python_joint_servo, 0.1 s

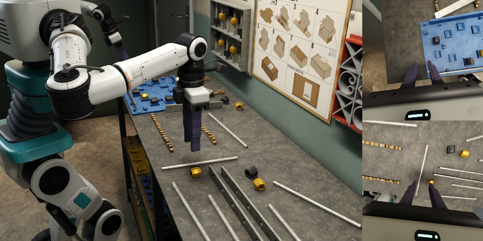R joints 110 123 -103 120 -97 99 22, 204 -541 86, 0 1 -100, -40 -91 -1, 42. L joints 99 52 -107 116 -105 62 43, 493 181 83, 34 -16 -93, -42 -91 0, 36. Torso joints 333. Base. Camera -365 -1151 552, 59 68 -43, 75 -67 -2
right.servo_j([1.926, 2.152, -1.796, 2.100, -1.694, 1.728, 0.377])
right.gripper.move(0.042)
left.servo_j([1.721, 0.908, -1.865, 2.021, -1.827, 1.083, 0.751])
left.gripper.move(0.036)
torso.move(0.333)
base.move(0.000, 0.000, 0.000)

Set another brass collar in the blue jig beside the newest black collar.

right.servo_j([1.901, 2.193, -1.792, 2.029, -1.722, 1.698, 0.264])
left.servo_j([1.721, 0.908, -1.865, 2.020, -1.827, 1.083, 0.751])
